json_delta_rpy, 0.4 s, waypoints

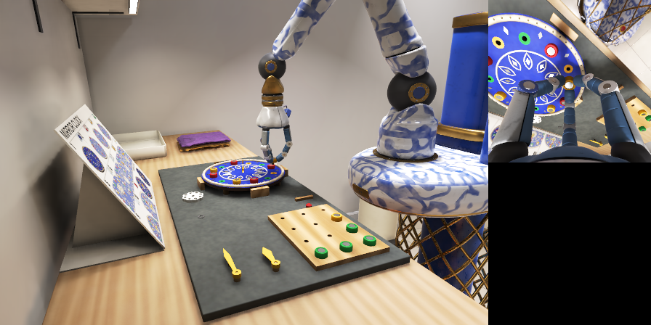R 377 -164 914, 1 1 -100, -13 99 1, 15, tips 0 -16 146, 13 7 146, -13 8 146. Base. Camera 741 656 1176, -30 -91 -29, -94 33 -4

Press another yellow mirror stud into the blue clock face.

{"arm": {"position": {"x": -3.9, "y": -7.5, "z": -7.0}, "rotation": {"roll": -0.6, "pitch": 0.1, "yaw": 0.0}, "grip": 0.00, "thumb": {"thumb_x": 0.0, "thumb_y": 14.0, "thumb_z": -7.5}, "index": {"index_x": -17.6, "index_y": -10.0, "index_z": -11.0}, "middle": {"middle_x": 17.1, "middle_y": -10.0, "middle_z": -10.1}}, "base": {"forward": -0.1, "left": -0.2, "turn_left": 0.0}}
